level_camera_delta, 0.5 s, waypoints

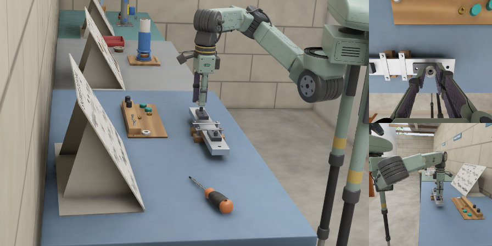R 90 590 1826, -1 100 0, -17 0 99, 24. Base. Camera 681, 2 35 94, 100 -7 0

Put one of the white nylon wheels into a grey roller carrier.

R505506501500500501476
